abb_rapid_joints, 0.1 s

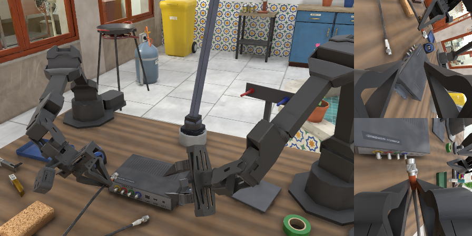R joints 38 46 54 45 75 19, 433 -1 99, -30 63 -72, -4 74 67, 9. L joints 26 11 120 81 52 121, 371 144 117, 1 -87 -50, -48 -44 76, 38. Camera 839 458 575, -76 -47 -45, -53 85 0
T_ROB_R: MoveAbsJ [38.2,45.9,53.5,44.9,74.8,18.9], vmax, fine, tool0;
T_ROB_R: g_MoveTo 9.0;
T_ROB_L: MoveAbsJ [25.9,10.5,119.8,80.9,51.6,121.2], vmax, fine, tool0;
T_ROB_L: g_MoveTo 38.0;

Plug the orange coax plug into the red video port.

T_ROB_R: MoveAbsJ [38.2,45.9,53.7,44.9,74.5,18.6], vmax, fine, tool0;
T_ROB_R: g_MoveTo 0.0;
